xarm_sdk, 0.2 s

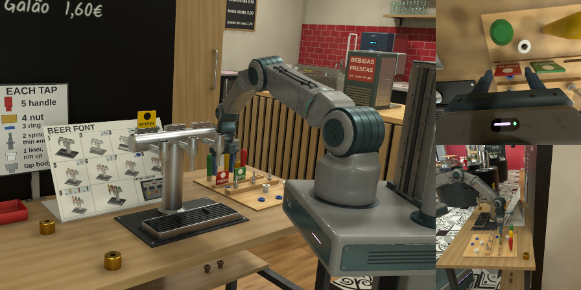R 243 -647 72, 0 1 -100, -85 -53 -1, 72. Base. Camera 531 971 581, -15 -96 -24, -99 14 6
arm.set_servo_cartesian([243.4, -647.3, 71.5, -179.6, 0.2, -58.0])
arm.set_gripper_position(556)
base.move(0.0, 0.0, 0.0)

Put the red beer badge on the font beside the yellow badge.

arm.set_servo_cartesian([243.5, -647.1, 59.1, -179.8, 0.0, -58.0])
base.move(-0.1, 0.0, 0.0)
